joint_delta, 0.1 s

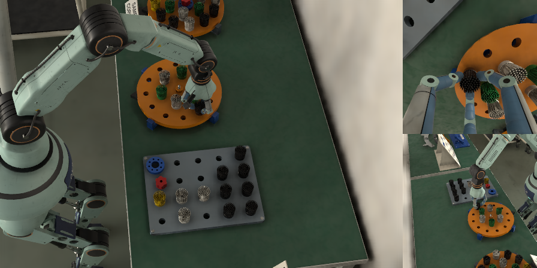R joints -13 30 96 -2 44 -99, 492 122 84, 1 1 -100, -40 92 1, 28, tips 0 -22 145, 19 11 145, -19 11 145. Torso joints 247. Base. Camera 310 -954 1649, 9 52 -85, 99 -13 3

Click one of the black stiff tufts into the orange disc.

R500511501499487501485t500527484i465482475m533480475
